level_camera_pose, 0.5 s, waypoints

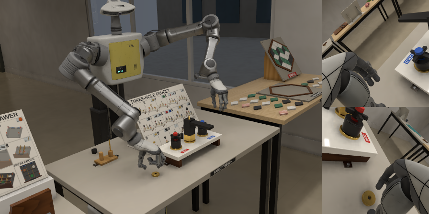R -76 680 1276, 0 100 0, 100 0 0, 28, tips 14 19 123, 17 79 124, 7 47 80, -11 44 71. L 280 545 1677, 0 100 0, -46 0 89, 46, tips 14 -20 134, 26 -82 136, 7 -82 135, -11 -44 71. Base. Camera 717, -2 30 95, 100 6 0
R481670569500600500600500500028t500500500i500500500m500500500r500500500 L570636669500600500454500589046t500500500i500500500m500500500r500500500 B500500500

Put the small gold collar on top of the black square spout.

R482672569500600500600500500017t500506499i500495498m500500498r500500499 L570636669500600500454500589047
